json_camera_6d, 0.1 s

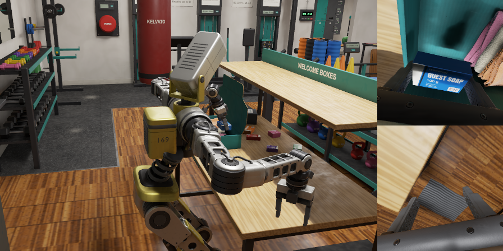R 342 306 1177, -2 94 33, 85 19 -49, 80. L 194 -2 1948, 31 87 39, -23 -32 92, 85. Base. Camera 750, 2 -94 -33
{"right": {"position": [0.342, 0.306, 1.177], "rotation": [0.520, -0.271, 0.810, 0.854, 0.187, -0.485], "gripper": 0.080}, "left": {"position": [0.194, -0.002, 1.948], "rotation": [-0.920, 0.378, -0.102, -0.234, -0.323, 0.917], "gripper": 0.085}, "base": [0.000, 0.000, 0.000]}

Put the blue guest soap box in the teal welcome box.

{"right": {"position": [0.342, 0.306, 1.177], "rotation": [0.520, -0.271, 0.810, 0.854, 0.187, -0.485], "gripper": 0.080}, "left": {"position": [0.197, 0.009, 1.959], "rotation": [-0.920, 0.379, -0.101, -0.235, -0.326, 0.916], "gripper": 0.082}, "base": [0.000, 0.000, 0.000]}
